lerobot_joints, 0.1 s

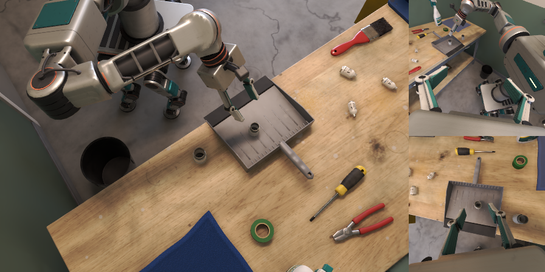R joints -9 102 32 120 -128 97 31, 538 -521 149, 46 -20 -86, -40 -92 0, 63. L joints 93 29 -36 98 -93 114 -61, 450 63 361, -25 -78 -57, -95 30 1, 144. Torso joints 219. Camera 540 -928 1038, -10 32 -94, 98 18 -4
{"right_j1.pos": -9.2, "right_j2.pos": 101.8, "right_j3.pos": 31.5, "right_j4.pos": 120.4, "right_j5.pos": -128.4, "right_j6.pos": 96.9, "right_j7.pos": 30.8, "right_grip.pos": 44, "left_j1.pos": 92.7, "left_j2.pos": 29.0, "left_j3.pos": -36.2, "left_j4.pos": 97.6, "left_j5.pos": -93.0, "left_j6.pos": 113.9, "left_j7.pos": -60.9, "left_grip.pos": 100, "t1.pos": 218.7}

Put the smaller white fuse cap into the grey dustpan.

{"done": true}
